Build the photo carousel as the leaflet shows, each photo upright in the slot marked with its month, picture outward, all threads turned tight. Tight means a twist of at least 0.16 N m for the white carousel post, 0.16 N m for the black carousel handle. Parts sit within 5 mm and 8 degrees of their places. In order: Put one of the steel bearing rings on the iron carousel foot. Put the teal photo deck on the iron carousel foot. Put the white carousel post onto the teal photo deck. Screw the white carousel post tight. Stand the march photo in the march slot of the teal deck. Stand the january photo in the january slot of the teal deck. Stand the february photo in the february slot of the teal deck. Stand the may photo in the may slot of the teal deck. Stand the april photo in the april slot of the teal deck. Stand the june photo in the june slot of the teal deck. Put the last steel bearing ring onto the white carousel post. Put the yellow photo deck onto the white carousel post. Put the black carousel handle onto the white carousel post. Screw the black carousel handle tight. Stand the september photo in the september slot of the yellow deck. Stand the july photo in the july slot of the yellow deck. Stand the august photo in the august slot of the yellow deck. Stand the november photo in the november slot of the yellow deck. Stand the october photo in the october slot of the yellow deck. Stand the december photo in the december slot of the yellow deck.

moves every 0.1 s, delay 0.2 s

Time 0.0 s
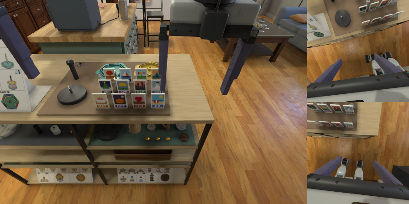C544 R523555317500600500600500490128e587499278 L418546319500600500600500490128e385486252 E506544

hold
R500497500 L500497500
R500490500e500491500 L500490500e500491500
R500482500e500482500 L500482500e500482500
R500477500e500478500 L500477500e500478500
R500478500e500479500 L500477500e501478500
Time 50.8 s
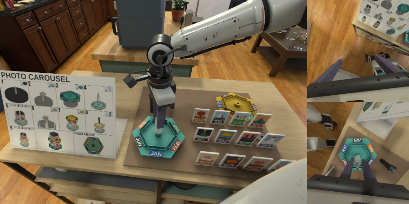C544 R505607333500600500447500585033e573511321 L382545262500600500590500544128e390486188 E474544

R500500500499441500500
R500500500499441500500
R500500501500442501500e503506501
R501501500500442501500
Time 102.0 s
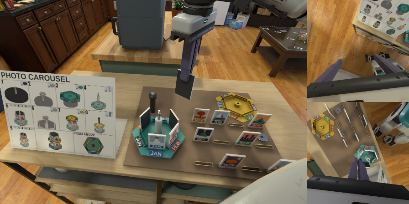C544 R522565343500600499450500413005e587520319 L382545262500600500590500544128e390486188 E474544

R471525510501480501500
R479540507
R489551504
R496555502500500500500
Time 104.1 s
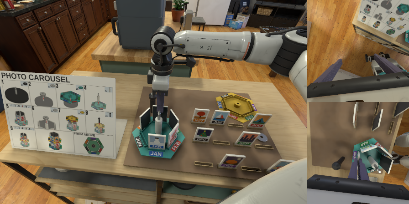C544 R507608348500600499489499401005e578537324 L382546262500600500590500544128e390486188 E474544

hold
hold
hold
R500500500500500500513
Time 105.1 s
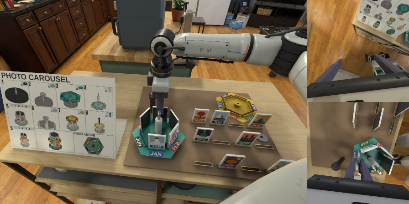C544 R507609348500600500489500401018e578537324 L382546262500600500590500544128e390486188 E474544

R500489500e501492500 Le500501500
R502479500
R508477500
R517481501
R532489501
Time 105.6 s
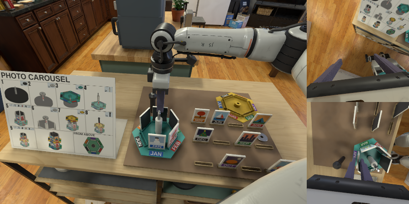C544 R507602348500600501489500401018e579534323 L382546262500600500590500544128e390486188 E474544

R545497502499500500503
R550503502
R550507502500500500504
R549509502
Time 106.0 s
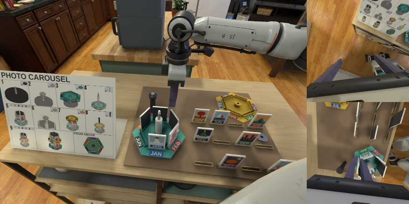C544 R526599349499600500489500401021e594534317 L382545262500600500590500544128e390486188 E474544

R549510502
R549510502
R549510502
R546509502
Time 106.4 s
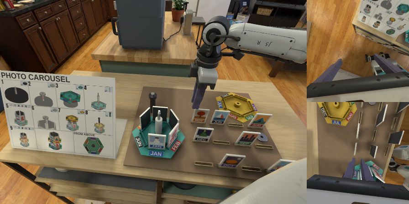C544 R548603350499600500489500401022e609536306 L382546262500600500590500544128e390486188 E474544

R541509501
R533507501
R525505501
R514503501
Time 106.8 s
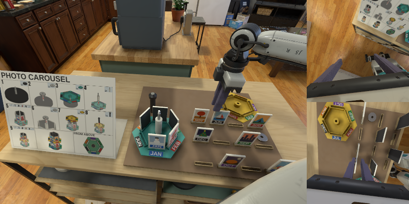C544 R566607351499600500489500401022e618537296 L382545262500600500590500544128e390486188 E474544

hold
R500500500500500499500
hold
R500501500
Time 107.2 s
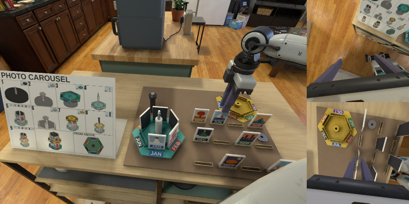C544 R570608351499600500489500401022e620537294 L382546262500600500590500544128e390486188 E474544

R500510500
R499518500
R499519500
R500517500
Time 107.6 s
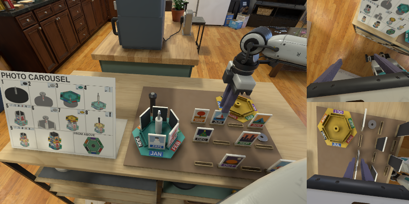C544 R570612351500600500489500401022e619537295 L382545262500600500590500544128e390486188 E474544

R500510500
hold
hold
R500500500500500500478
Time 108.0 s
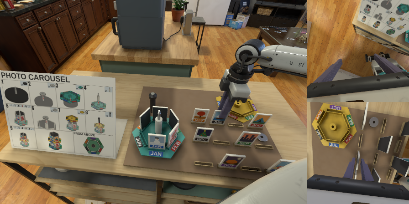C544 R570617351500600500489500401022e619538295 L382546262500600500590500544128e390486188 E474544

hold
hold
hold
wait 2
R500499500
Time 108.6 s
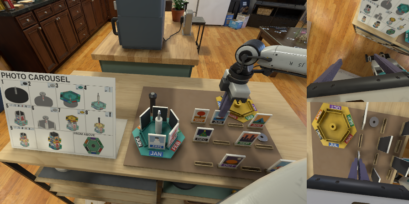C544 R570617351500600500489500401005e619538295 L382546262500600500590500544128e390486188 E474544

R500494500
R500488500
R500479500
R500471500500501500500
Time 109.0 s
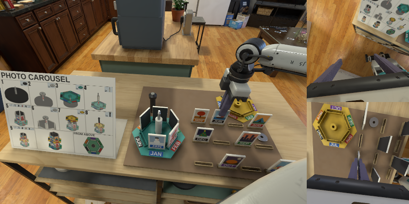C544 R569614351500600500489500401005e619538295 L382546262500600500590500544128e390486188 E474544

R500461500500502500500
R498453499500503500500
R491452497499505500500e494491506
R482455495499507500500e489490512
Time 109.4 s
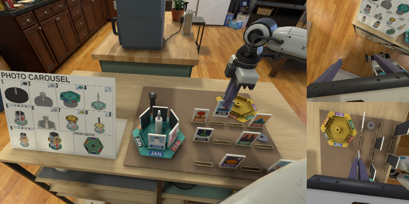C544 R569594351499600501485501401005e619536294 L382546262500600500590500544128e390486188 E474544

R472461491499510499500e486491517
R463468488500513499500e483490519
R457476487500515500500
R455482487500516501500
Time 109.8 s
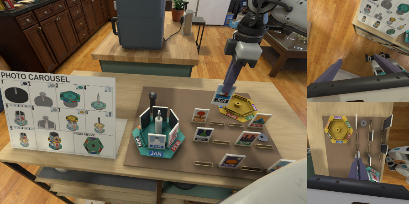C544 R557579347500600501471501404005e614531301 L382546262500600500590500544128e390486188 E474544

R453486486500516501500
R453487485499516500500
R453486486500516500500
R452486486500516501500e467483518
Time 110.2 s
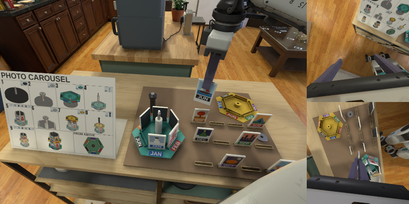C544 R534571340501600500446501416005e602527311 L382546262500600500590500544128e390486188 E474544

R452487485500516501500
R453487486500516501500
R452489486500516501500
R452493486500516501500
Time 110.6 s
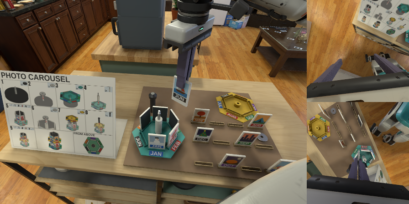C544 R516566334500600500429501429005e586520319 L382545262500600500590500544128e390486188 E474544

R455503486500515501500
R460515488500514501500
R470530491500513501500
R481542494500511501500
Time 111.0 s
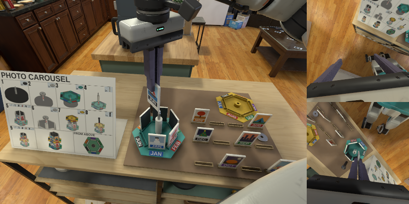C544 R494569328500600500414500450005e569517323 L382545262500600500590500544128e390486188 E474544

R491548497500508501500
R497549499500506501500e501517503
R499546500e503516502
R500540500501501500500e502517502
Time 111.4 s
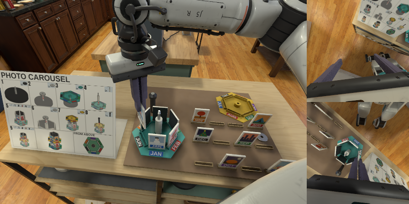C544 R490590327500600500408500460005e565524325 L382545262500600500590500544128e390486188 E474544

R500531500
R500522501
R500511500
R500503500
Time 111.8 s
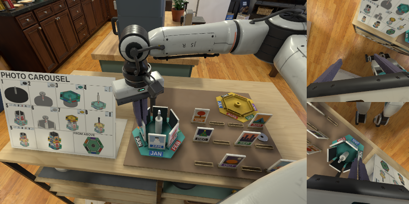C544 R490602327500600501408500461005e565530326 L382545262500600500590500544128e390486188 E474544

hold
R501500500
hold
R501503500499500500500
R501506499
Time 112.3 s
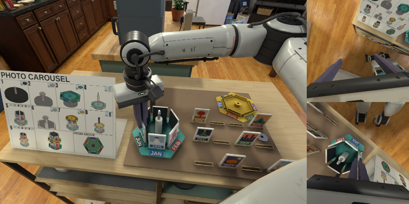C544 R490603327500600501408500461005e566531326 L382545262500600500590500544128e390486188 E474544

R500507499
R500507500
R500508500
R500509500
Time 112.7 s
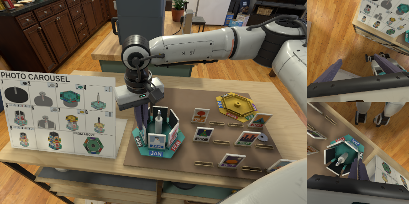C544 R491606326500600500408500461005e566532326 L382545262500600500590500544128e390486188 E474544

hold
R500501500
hold
hold
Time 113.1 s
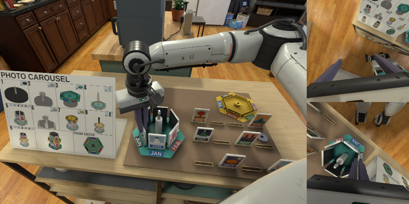C544 R491608326500600500408500461005e566534326 L382545262500600500590500544128e390486188 E474544

R500500500500500500513
hold
hold
hold
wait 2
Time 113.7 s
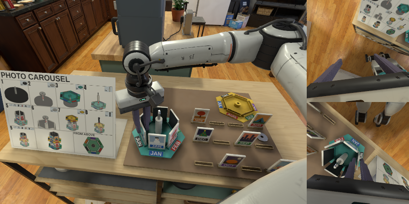C544 R491608326500600500408500461018e566534326 L382545262500600500590500544128e390486188 E474544

R500493500
R500482500
R503469500
R508459500
R517457501499500500504
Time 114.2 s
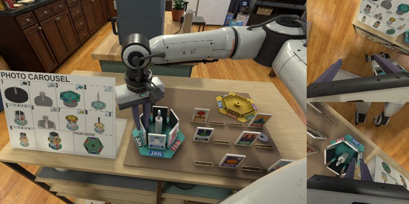C544 R491600326500600500408500461018e567530326 L382545262500600500590500544128e390486188 E474544

R530462502
R542472503500500499509
R548482503
R551491503500500499507e547500482
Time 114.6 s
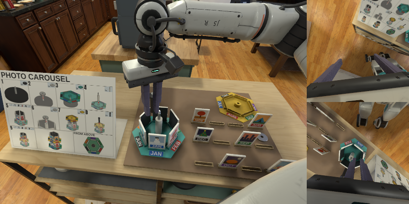C544 R506583328499600500408500461027e579524323 L382545262500600500590500544128e390486188 E474544

R553497503e547502478
R553502503499500499506
R553505503
R553508503500500499506
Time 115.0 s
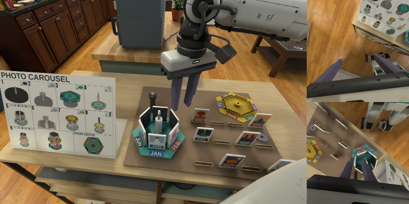C544 R530582329499600500408499461040e599526313 L382545262500600500590500544128e390486188 E474544

R553510503
R552510503500500500504
R551511504
R551512504
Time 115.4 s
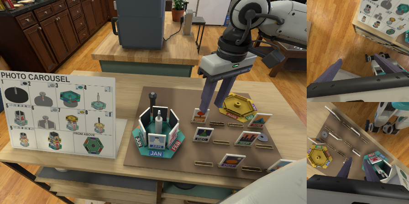C544 R550586330499600500408499460050e617532297 L382545262500600500590500544128e390486188 E474544

R552512504
R552512503500500499500
R551512503
R551512503500500499503e510507470
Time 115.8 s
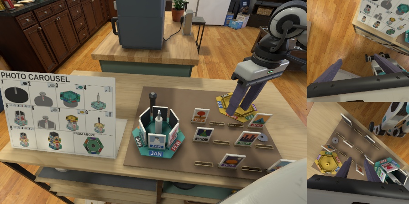C544 R573591332499600500408499460050e627537280 L382545262500600500590500544128e390486188 E474544

R552512503e509507472
R550512503e507507474
R547511503
R541509503
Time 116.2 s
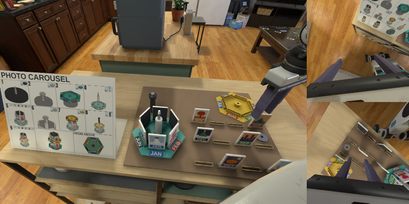C544 R596597333499600500408499460053e632540268 L382545262500600500590500544128e390486188 E474544

R532507502
R520505501
R508502501
hold
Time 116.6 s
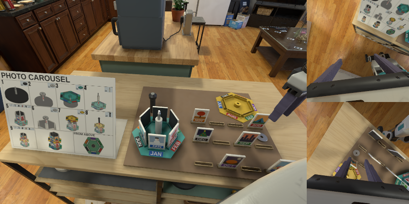C544 R610600334499600500408499460053e633540262 L382546262500600500590500544128e390486188 E474544

hold
R500500500
R500505500
R500515500
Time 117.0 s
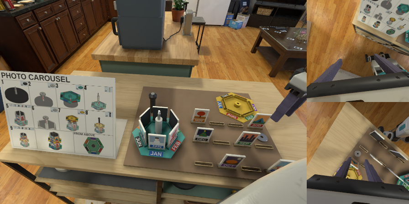C544 R611600334500600500408500460053e633540262 L382546262500600500590500544128e390486188 E474544

R500526500
R500535501e500501500
R499540501e499503503
R499542501e499503504
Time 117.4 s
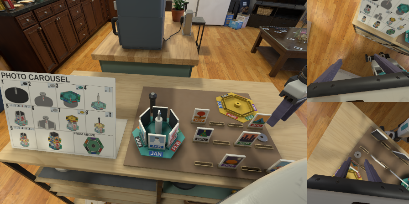C544 R611613334500600500408500460053e633540263 L382545262500600500590500544128e390486188 E474544

R500538501
R501533500
R500526499
R500518500
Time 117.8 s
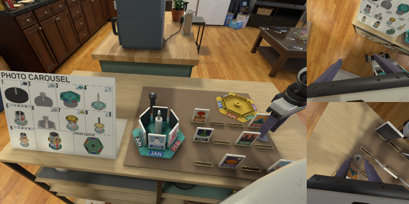C544 R611628334500600499408500460053e632540266 L382546262500600500590500544128e390486188 E474544

R500511500
hold
hold
hold
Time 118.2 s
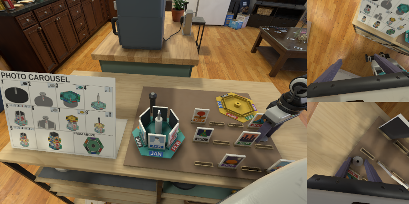C544 R611634334500600500408500460053e632540267 L382546262500600500590500544128e390486188 E474544

R500500500500500500480
hold
hold
hold
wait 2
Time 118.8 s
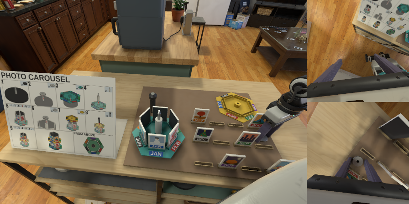C544 R611634334500600500408500460041e632540267 L382546262500600500590500544128e390486188 E474544

R500497500
R500491500
R499483500
R497473500
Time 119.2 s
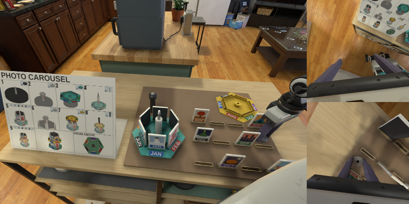C544 R611632334500600500408500460041e632540266 L382546262500600500590500544128e390486188 E474544

R491464500
R483458500e500502499
R474457500e499505504
R467461499
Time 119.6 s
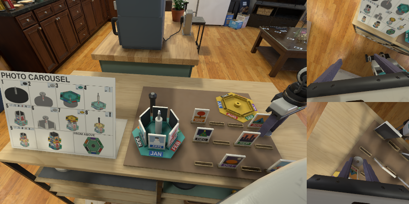C544 R606617334500600501408500460041e633540264 L382546262500600500590500544128e390486188 E474544

R461466499
R456471500
R453475500
R451479499
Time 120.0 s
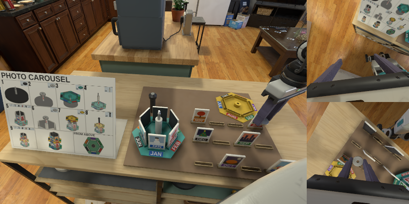C544 R592603334500600500408501460041e631539271 L382546262500600500590500544128e390486188 E474544

R450482499
R449484499
R448487500
R448489499
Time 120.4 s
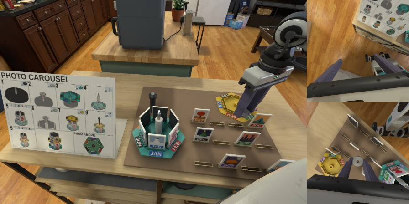C544 R568593334501600500408501460041e625536286 L382546262500600500590500544128e390486188 E474544

R448490499
R448490499e469487535
R448490500e466484533
R448491500
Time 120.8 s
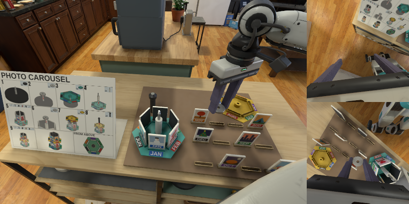C544 R547589333501600500408500460041e612531303 L382546262500600500590500544128e390486188 E474544

R447493499
R447494499
R450497500
R455500500
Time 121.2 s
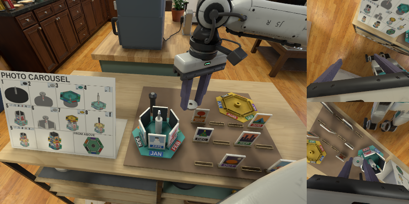C544 R521584333501600500408501460041e593525317 L382545262500600500590500544128e390486188 E474544

R465506499
R480512499
R492512500
hold
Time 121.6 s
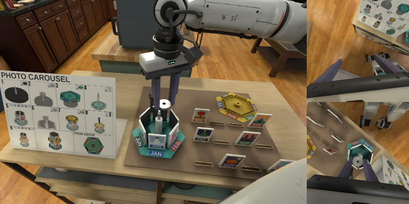C544 R506586332501600500408500460041e580525322 L382546262500600500590500544128e390486188 E474544

R500501500
hold
R500500500
R500501500
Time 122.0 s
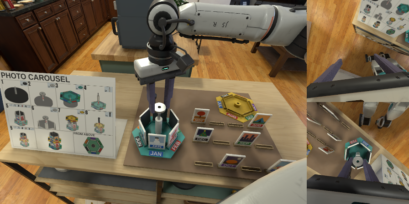C544 R505589333500600500408500460041e579526323 L382545262500600500590500544128e390486188 E474544

R500504500
R500507500
R500507500
R500508500
R500510500
